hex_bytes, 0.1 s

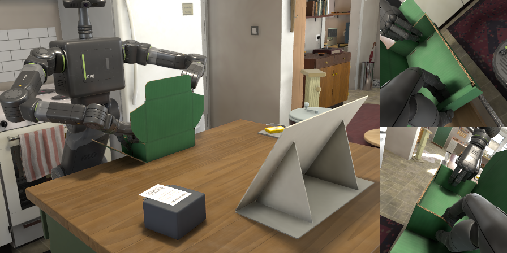R -248 479 1405, 6 95 31, 75 -25 61, 0, tips 14 42 124, 24 53 126, 6 54 125, -10 43 56, -22 42 51. L -71 474 1563, 15 98 14, 72 -20 66, 18, tips 15 -32 123, 23 -64 125, 6 -65 125, -10 -42 59, -21 -41 53. Base. Camera 521, -1 28 96, 100 4 0

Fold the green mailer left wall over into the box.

800800800800800800FFF8008008008008008008008008008008008008008008008078037F38B47FF801FDD8097F37F48078037F280880F7F6800800800800800800800800800
